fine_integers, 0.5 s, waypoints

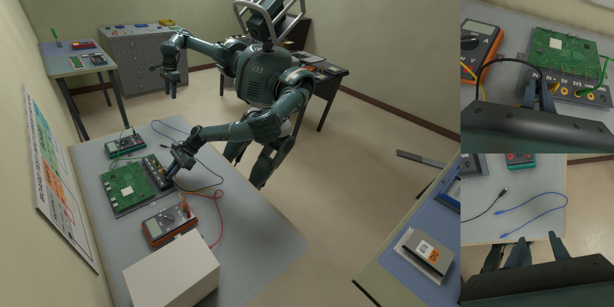R 383 -263 200, 10 2 -99, 16 -99 0, 46. L 572 112 56, 72 2 -69, 2 -100 0, 10. Base. Camera 742 715 709, -46 -59 -66, -82 57 6
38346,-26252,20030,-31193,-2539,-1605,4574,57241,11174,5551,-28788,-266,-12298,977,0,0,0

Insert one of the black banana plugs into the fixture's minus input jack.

38463,-26298,19947,-31196,-2538,-1570,4574,57254,11184,4877,-28925,-281,-12166,0,2,12,-1
